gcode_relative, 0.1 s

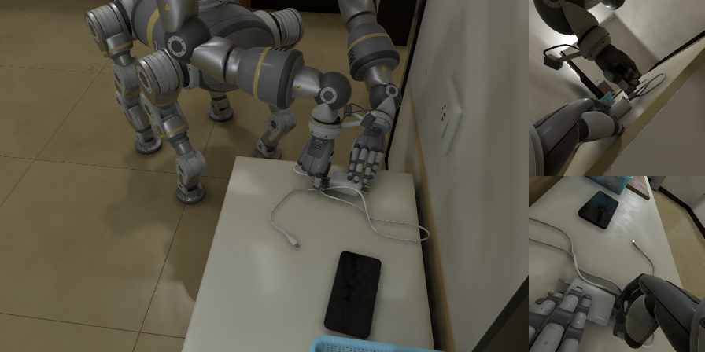R 654 -68 9, -2 34 -94, 28 -90 -33, 0, tips 6 33 91, 16 46 92, 5 37 53, -8 36 47, -18 35 43. L 670 5 -7, 28 -47 -84, -43 72 -55, 35, tips 21 -59 83, 16 -105 96, 2 -108 98, -15 -93 101, -24 -87 86. Camera 1138 -594 704, -58 43 -70, 60 80 0

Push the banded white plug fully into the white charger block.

T1 G91 G1 X-3.6 Y-3.1 Z-1.6 A-0.1 B0.4 C-0.2 S0.0
T2 G91 G1 X0.0 Y0.0 Z0.0 A0.0 B0.0 C0.0 S19.4
